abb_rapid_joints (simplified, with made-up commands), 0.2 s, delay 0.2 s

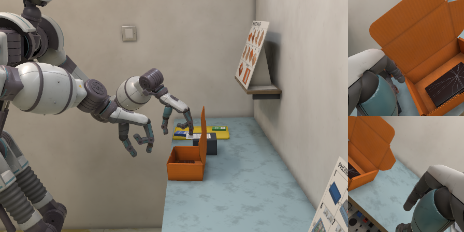R joints 105 92 -108 137 29 -42 62, 527 -364 954, 17 1 -99, 97 16 17, 16, tips 22 33 153, 23 84 155, 9 54 93. L joints 51 25 -40 115 21 -88 34, 668 34 899, 0 -1 -100, -97 25 -1, 64, tips 22 -4 152, 24 -116 154, 7 -61 123. Torso joints 495. Base. Camera 604 -1655 1388, 3 97 -24, 100 -4 -3
T_ROB_R: MoveAbsJ [105.0,92.2,-108.2,136.6,29.4,-42.1,61.7], v10, fine, tool0;
T_ROB_R: g_MoveTo 15.8;
T_ROB_R: Set_thumb [21.5,32.7,153.0];
T_ROB_R: Set_index [22.8,83.6,155.0];
T_ROB_R: Set_middle [8.7,54.2,92.6];
T_ROB_L: MoveAbsJ [51.4,24.9,-39.9,115.4,21.1,-87.8,33.8], v10, fine, tool0;
T_ROB_L: g_MoveTo 63.5;
T_ROB_L: Set_thumb [22.4,-4.2,151.6];
T_ROB_L: Set_index [24.2,-115.7,154.1];
T_ROB_L: Set_middle [7.1,-60.6,123.1];
Set_torso [494.9];
Set_base [0.0,0.0,0.0];

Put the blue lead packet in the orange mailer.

T_ROB_R: MoveAbsJ [105.0,92.2,-108.3,136.6,29.3,-42.0,61.8], v10, fine, tool0;
T_ROB_R: g_MoveTo 15.9;
T_ROB_R: Set_thumb [21.4,32.5,153.0];
T_ROB_R: Set_index [22.7,83.8,155.0];
T_ROB_R: Set_middle [8.7,54.2,92.7];
T_ROB_L: g_MoveTo 119.0;
T_ROB_L: Set_thumb [21.4,13.8,152.1];
T_ROB_L: Set_index [30.1,-129.7,153.7];
T_ROB_L: Set_middle [5.5,-129.1,154.8];
Set_base [0.0,-0.1,0.0];
